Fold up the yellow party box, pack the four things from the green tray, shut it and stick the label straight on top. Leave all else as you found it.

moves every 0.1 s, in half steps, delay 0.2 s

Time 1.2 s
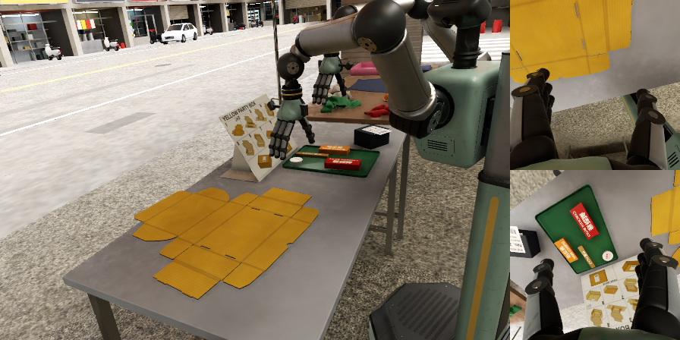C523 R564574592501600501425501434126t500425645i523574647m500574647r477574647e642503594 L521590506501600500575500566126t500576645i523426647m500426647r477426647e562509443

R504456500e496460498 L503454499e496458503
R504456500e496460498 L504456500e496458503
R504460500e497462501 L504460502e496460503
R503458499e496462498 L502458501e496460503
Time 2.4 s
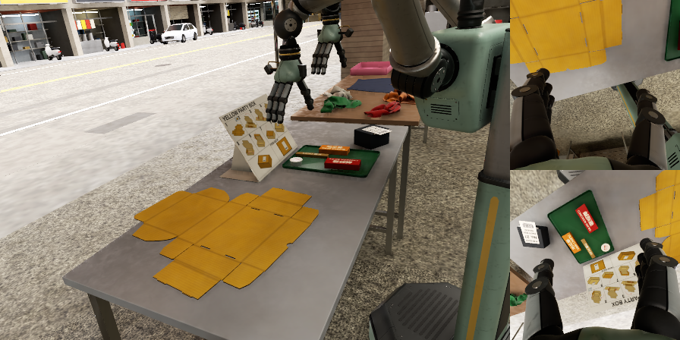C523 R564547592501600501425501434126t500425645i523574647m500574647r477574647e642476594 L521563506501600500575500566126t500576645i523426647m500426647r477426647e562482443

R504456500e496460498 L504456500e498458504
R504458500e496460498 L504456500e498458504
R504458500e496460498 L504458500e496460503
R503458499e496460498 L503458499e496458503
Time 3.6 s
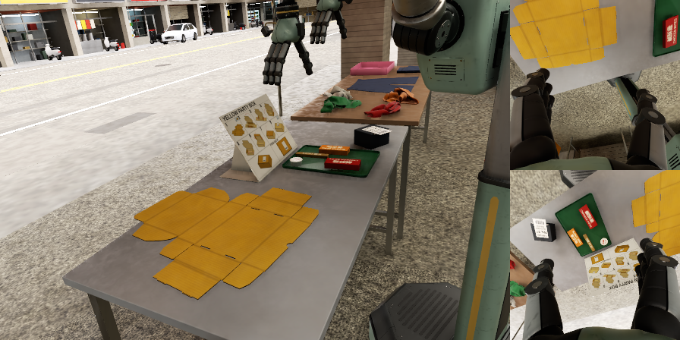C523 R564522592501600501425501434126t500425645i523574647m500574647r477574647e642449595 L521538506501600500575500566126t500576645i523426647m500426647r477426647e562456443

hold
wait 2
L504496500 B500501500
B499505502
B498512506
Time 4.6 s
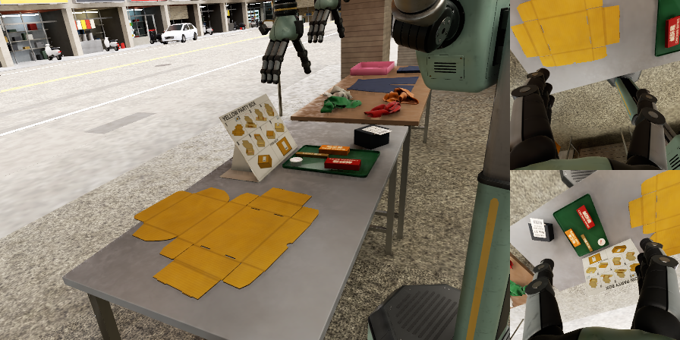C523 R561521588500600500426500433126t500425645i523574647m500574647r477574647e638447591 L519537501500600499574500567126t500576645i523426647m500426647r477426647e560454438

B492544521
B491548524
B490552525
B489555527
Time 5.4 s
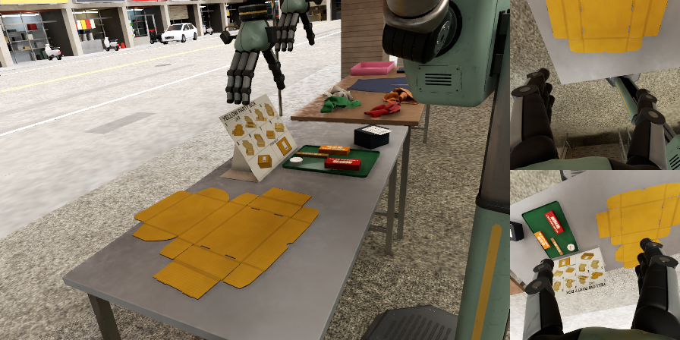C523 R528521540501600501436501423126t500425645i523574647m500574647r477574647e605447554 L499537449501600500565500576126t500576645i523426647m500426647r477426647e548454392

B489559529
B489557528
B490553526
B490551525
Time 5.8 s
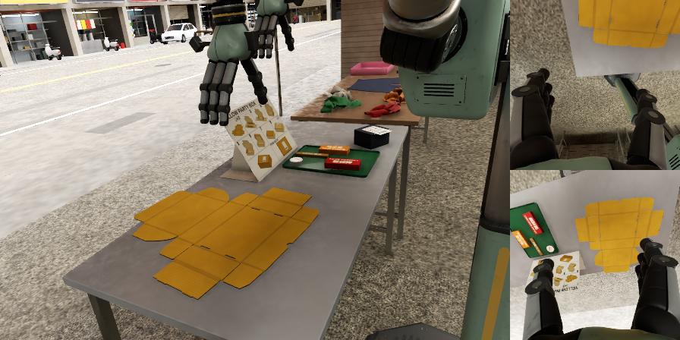C523 R510521507501600501443501418126t500425645i523574647m500574647r477574647e586447528 L489537414501600500558500582126t500576645i523426647m500426647r477426647e543454361

B491546523
B492542520
B494537518
B495530515
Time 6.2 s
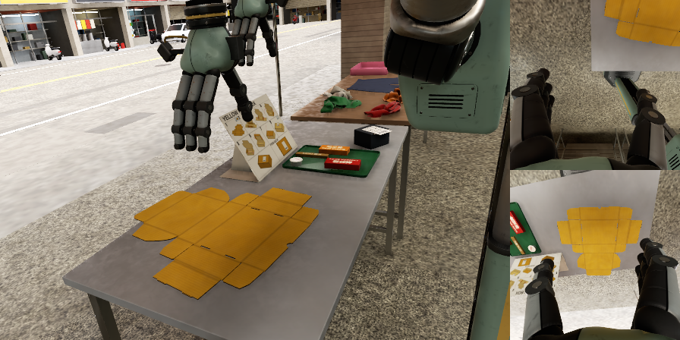C523 R498521478501600501449501414126t500425645i523574647m500574647r477574647e572447505 L484537383501600500551500586126t500576645i523426647m500426647r477426647e542454335

B496523512
B497517508
B498510505
hold
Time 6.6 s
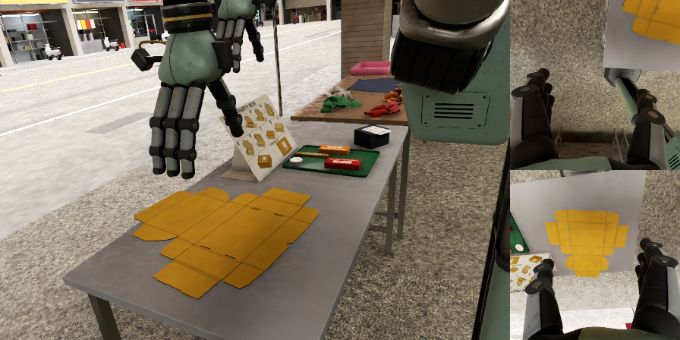C523 R491521459501600501453501412126t500425645i523574647m500574647r477574647e563447490 L482537364501600500547500588126t500576645i523426647m500426647r477426647e542454319

hold
R505498503
hold
hold
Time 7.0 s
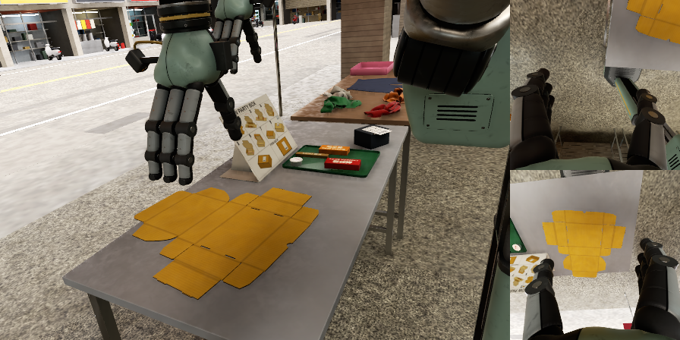C523 R490521456500600501454501411126t500425645i523574647m500574647r477574647e562447488 L482537361501600500547500589126t500576645i523426647m500426647r477426647e542454316

hold
hold
hold
hold
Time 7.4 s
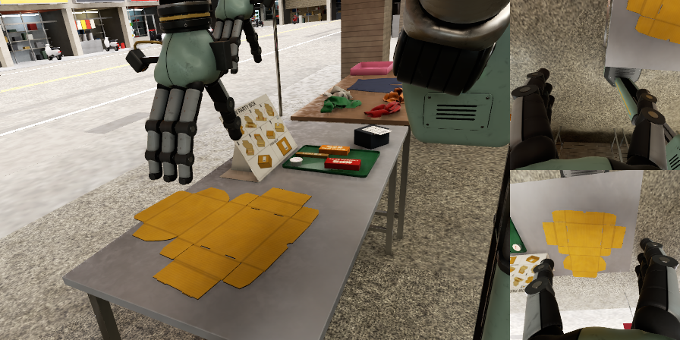C523 R490521456500600501454501411126t500425645i523574647m500574647r477574647e562447487 L482537361501600500547500589126t500576645i523426647m500426647r477426647e542454316

R518526521496504503500t500502500i500498500m500498500r500498500
R533556537493510505500t500506500i500494500m500494500r500494500
R545580557490514506500t500509500i500491500m500491500r500491500
R551592567487516507500t500510500i500490500m500490500r500490500e515546636
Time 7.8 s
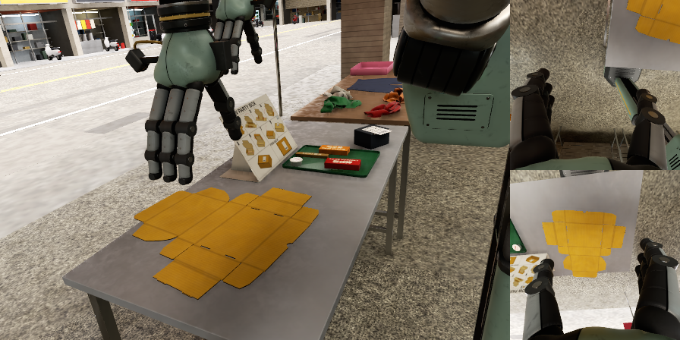C523 R492523457500600500453500412126t500425645i523573647m500573647r477573647e562448491 L482537360501600500547500588126t500576645i523426647m500426647r477426647e542454316

R554596566487516507500t500510500i500490500m500490500r500490500e524552627 L504498502
R555596563487516507500t500508500i500489500m500489500r500489500e530558617
R555596560488518510500t500507499i500489499m500489499r500489499e534562608
R554598562488518510500t500506499i500489499m500489499r500489499e542564601
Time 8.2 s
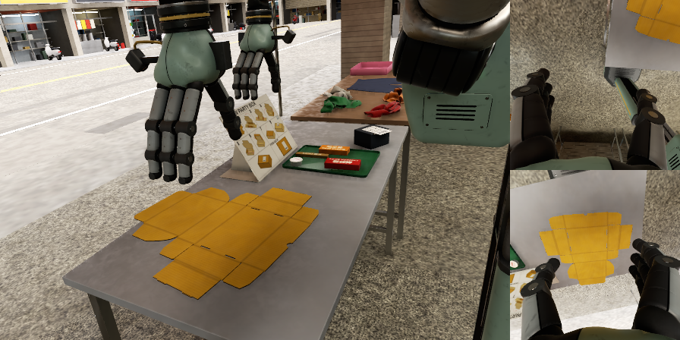C523 R501543470494600492444490418108t500436646i523562647m500562647r477562647e566457521 L482537361501600500547500588126t500576645i523426647m500426647r477426647e542454316

R555600567489516508500t500506500i500489500m500489500r500489500
R555598567491516509500t500507499i500489500m500489500r500489500
R554600569490516511500t500508499i500489500m500489500r500489500
R555598567490516511500t500510500i500488500m500488500r500488500e570576570
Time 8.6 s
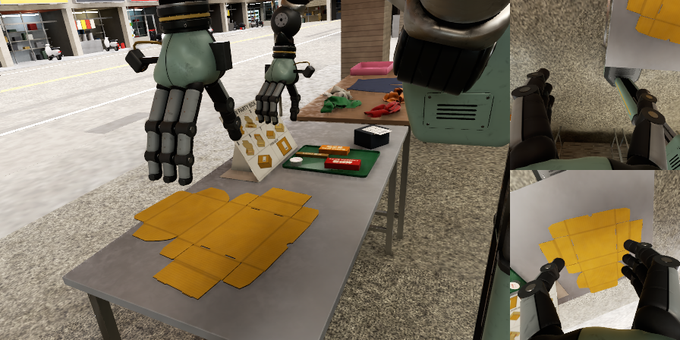C523 R512564483487598485435480427088t500443645i523549646m500549646r477549646e575471543 L482537360501600500546500589126t500576645i523426647m500426647r477426647e542454316

R554598566492518512500t500510500i500488500m500488500r500488500e576576562
R554598564492518512500t500510500i500495500m500495500r500495500e587596559
R556598565493516510500t500510500i500495500m500495500r500495500e598608551
R554596564493516510500t500510500e609608538
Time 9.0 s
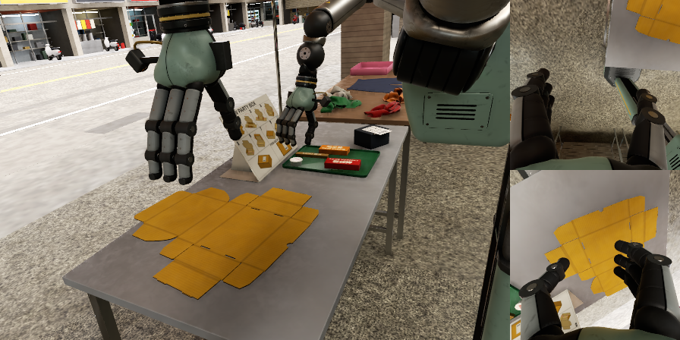C523 R523586497476595480428469438066t500452645i523536646m500536646r477536646e590488558 L482537361501600500547500589126t500576645i523426647m500426647r477426647e542454316

R549586557493514510500t500511500e603586522
R540570545495512509500t500507499i500495499m500495499r500495499
R523538525t500501500i500499500m500499500r500499500
R507510508t500501500
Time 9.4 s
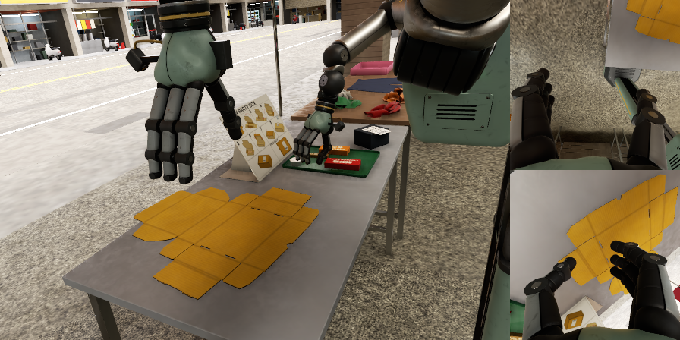C523 R534606510467592477424460449051t500463645i523531647m500531647r477531647e613509567 L482537361501600500547500589126t500576645i523426647m500426647r477426647e542454316

Rt500505499i500499500m500499500r500499500
Rt500515497i500494499m500494499r500494499
Rt500502500i500501500m500501500r500501500
hold
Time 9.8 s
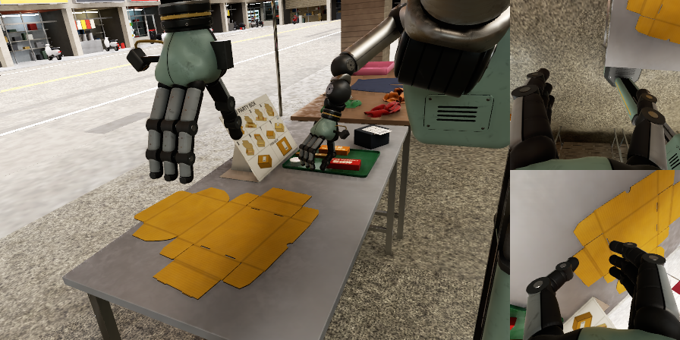C523 R537611514464591477424458451046t500466645i523530646m500530646r477530646e618513567 L482537361501600500547500589126t500576645i523426647m500426647r477426647e542454316

R504496497
hold
hold
hold
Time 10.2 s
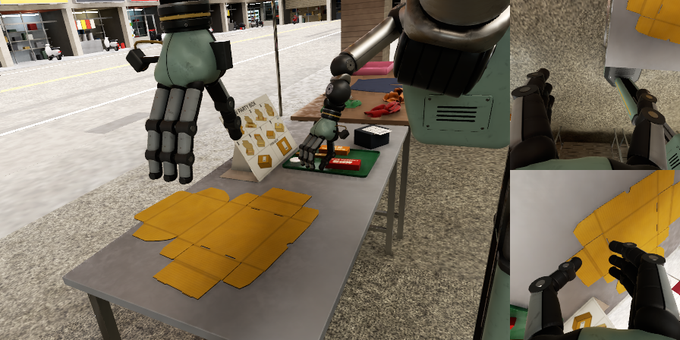C523 R537611513465591477424458451042t500470644i523530646m500530646r477530646e618513567 L482537361501600500547500589126t500576645i523426647m500426647r477426647e542454316

hold
R503498499 L501500498502498501500
L499502497504494500500
L497504496507488499500
L493508496507484499500
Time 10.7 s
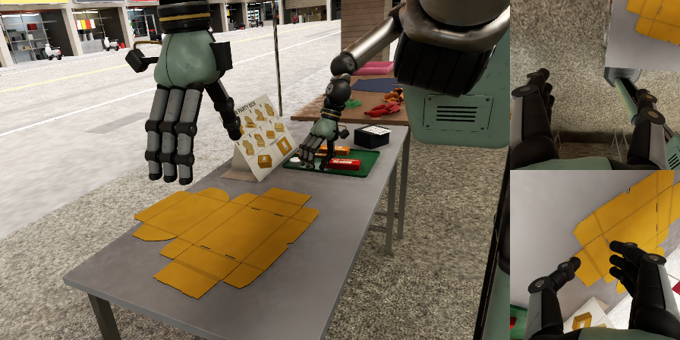C523 R537611513465591477424458451044t500468645i523530646m500530646r477530646e618513567 L481537361501600501545499589126t500576645i523426647m500426647r477426647e542455316

L489512494510480498500
L488514494513476498500
L485518494515472497500
L483522493516468495500
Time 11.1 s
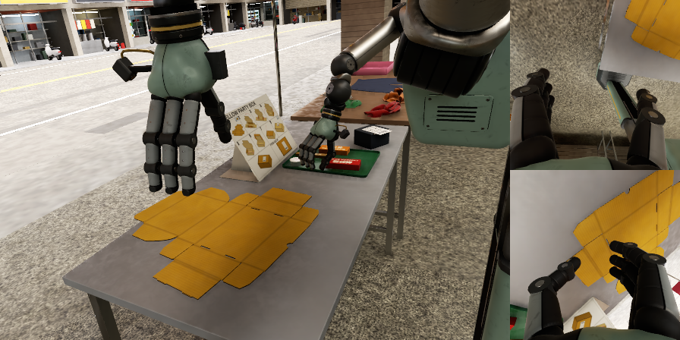C523 R537611513465591477424458451044t500468645i523530646m500530646r477530646e618513567 L479539360501600508533492594126t500576645i523426647m500426647r477426647e541458313

L480528494519464494500
L479534498521460490500e478558464
L478538500520458488500e475562467
L476544503520456483500e472566472
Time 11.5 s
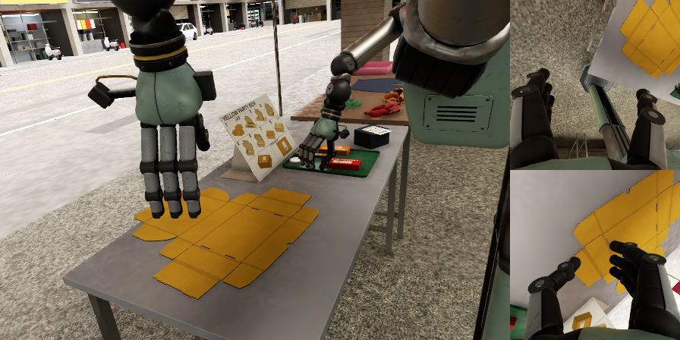C523 R537611513465591477424458451044t500468645i523530646m500530646r477530646e618513567 L475545360502598521508478597126t500576645i523426647m500426647r477426647e539467307

L478552509521454482500e472572476
L477558515521454477500e471578478
L476562519520454474500e464582486
L478568529518452469500e460588490
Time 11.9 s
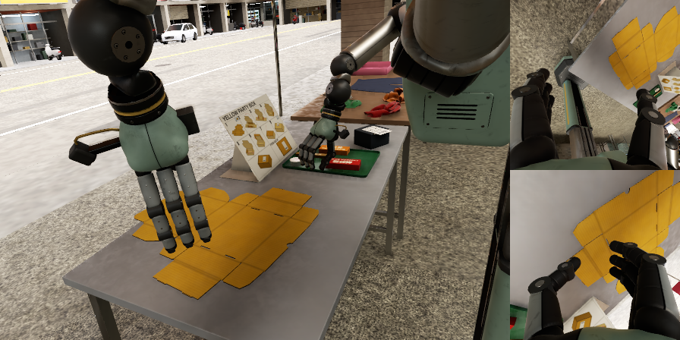C523 R536611513465591477424458451044t500468645i523530646m500530646r477530646e618512567 L469555361505592538472465589126t500576645i523426647m500426647r477426647e533482300

L480574539518452466500e459590497
L481578549515454463500e453590507
L483582559512456459500e446590517
L488586570510458455500
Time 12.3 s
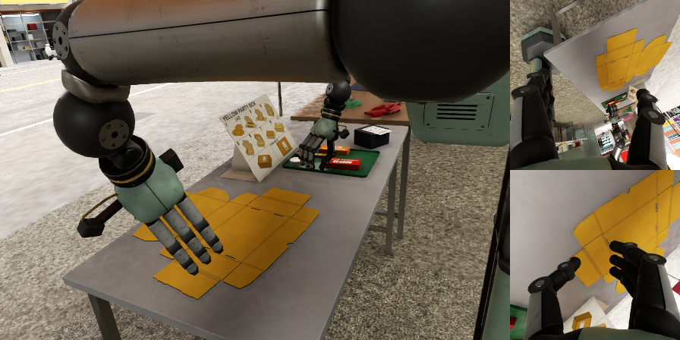C523 R536611513465591477424458451044t500468645i523530646m500530646r477530646e618512567 L463570368511584553435465567126t500576645i523426647m500426647r477426647e525500298

L492584581505462455500e444584538
L499584589502464454500
L502578600497468453500e442578560
L511580605493470453500e440572568
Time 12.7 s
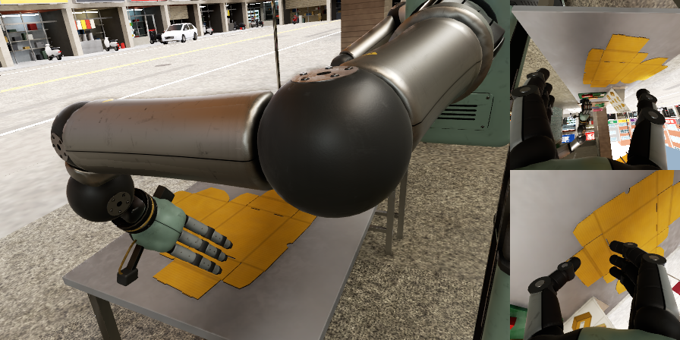C523 R536611513465591477424458451044t500468645i523530646m500530646r477530646e618512567 L460589385521575563410490542126t500576645i523426647m500426647r477426647e513519304

L513572610487472455500e440558577
L518568613483476455500e438550589
L523562616479478458500e441544596
L527558613475480462500e447536601
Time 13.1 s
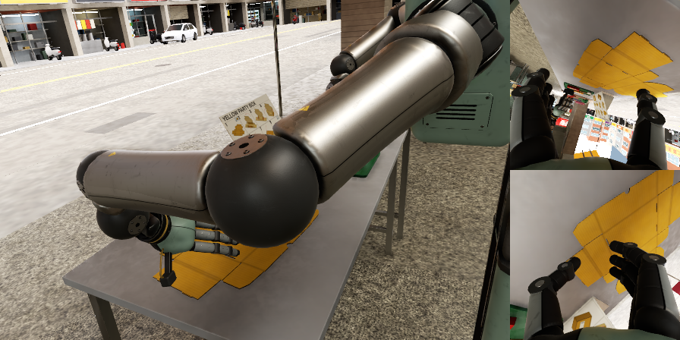C523 R536611513465591477424458451044t500468645i523530646m500530646r477530646e618512567 L462605408533570564406525521126t500576645i523426647m500426647r477426647e500534318

L530554608469480468500e450526605
L530548603467482472500e454514609
L528542598465482477500e459506614
L524534589464484483500e465496615
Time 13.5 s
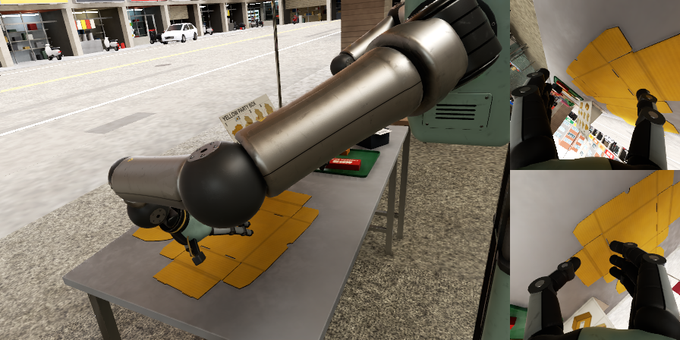C523 R536611513465591477424458451044t500468645i523530646m500530646r477530646e618512567 L468619432544571555415553499126t500576645i523426647m500426647r477426647e489542340

L522530584461484489500e474490615
L516524574463482494500e479486611
L511518566464482499500e486478605
L504514561463482506500e492472606
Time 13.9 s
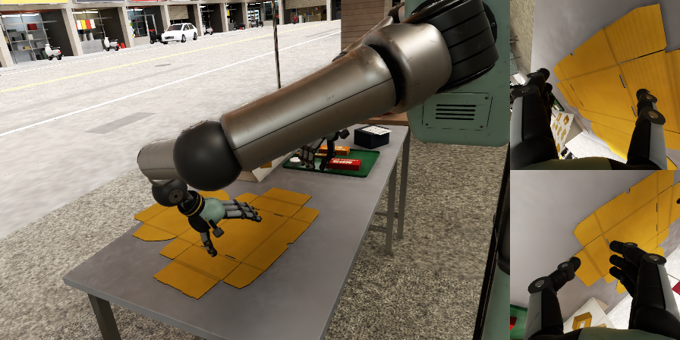C523 R537611513465591477424458451044t500468645i523530646m500530646r477530646e618512567 L473627451548578540424560474126t500576645i523426647m500426647r477426647e481542364

L497508553466482509500e498476603
L492502550468482513500e506472598
L488498545472482515500e508468592
L482492543475480518500e511468587
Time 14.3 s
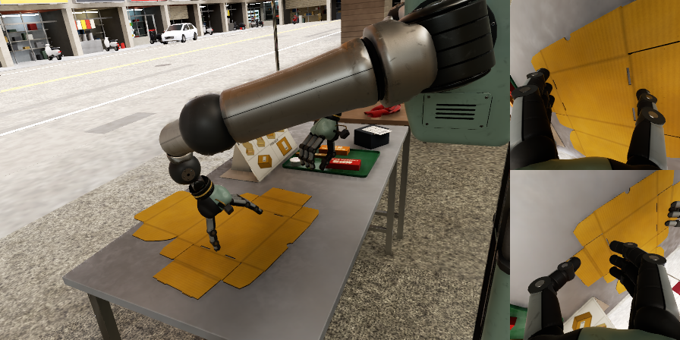C523 R537611513464591477424458451044t500468645i523530646m500530646r477530646e618512567 L474630464541588524428547449126t500576645i523426647m500426647r477426647e480537386

L479488536476480519500e518468579
L475484535480482521500e521468572
L474482532484484521500e521472567
L475478530487486520500e524474558
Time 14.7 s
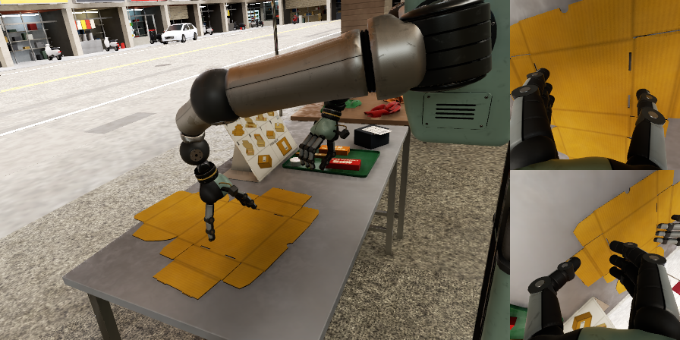C523 R537611513464591477424458451044t500468645i523530646m500530646r477530646e618512567 L470629473527596511432527432126t500576645i523426647m500426647r477426647e482530403

L477476526490486520500e522478554
L479478523493488519500e520482544
L481478519493490517500e520486540
L485480515495490513500e518488534
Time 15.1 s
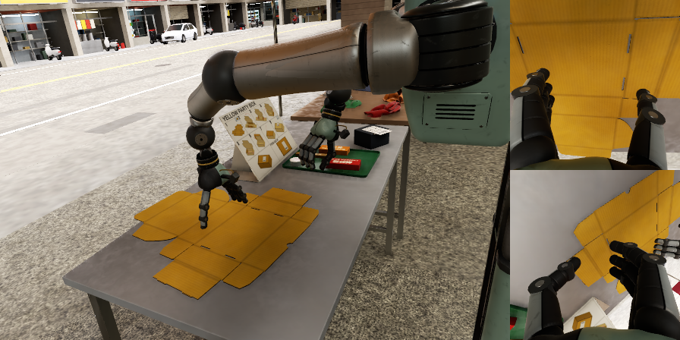C523 R537611513464591477424458451044t500468645i523530646m500530646r477530646e618513567 L464625480512599503437510423126t500576645i523426647m500426647r477426647e486524415

L487482511496492512500e517490527
L491486509497496510500e514494521
L495492504499498506500e511500514
L497492501501498503500e507500508
